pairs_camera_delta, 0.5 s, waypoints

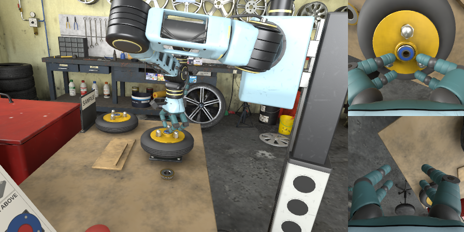R 23 -109 1073, -5 94 33, -49 26 -83, 58, tips 18 -37 131, 19 37 131, -19 37 131, -19 -37 131. L -6 57 838, -5 94 34, -46 -33 83, 32, tips 19 24 109, 19 -25 109, -19 -24 109, -19 24 109. Base. Camera 426, 5 -94 -34

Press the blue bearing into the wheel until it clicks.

R: grip=+1 thumb thumb_x=+0 thumb_y=-1 thumb_z=+0 index index_x=+0 index_y=+0 index_z=+0 middle middle_x=+0 middle_y=+0 middle_z=+0 ring ring_x=+0 ring_y=-1 ring_z=+0 | L: position x=+0 y=-1 z=+0 grip=-11 thumb thumb_x=+0 thumb_y=-6 thumb_z=+0 index index_x=+0 index_y=+5 index_z=+0 middle middle_x=+0 middle_y=+5 middle_z=+0 ring ring_x=+0 ring_y=-5 ring_z=+0 | base forward=+0 left=+0 turn_left=+0.0
